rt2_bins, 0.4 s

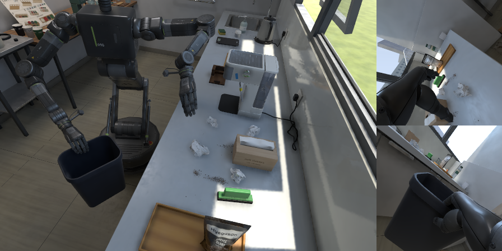R 544 -65 704, 31 34 -89, 60 65 46, 0, tips 15 37 124, 20 54 125, 4 52 125, -12 51 121, -27 61 108. L 515 468 989, 30 38 -88, -95 22 -22, 96, tips 15 12 123, 21 -106 124, 4 -106 125, -13 -107 122, -28 -104 102. Base. Camera 1264 411 1583, -73 5 -68, 1 100 7

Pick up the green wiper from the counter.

0 126 128 130 128 127 128 255 128 128 128 128 128 128 128 128 128 128 128 128 128 128 128 125 128 130 128 127 128 0 128 128 128 128 128 128 128 128 128 128 128 128 128 128 128 139 128 127
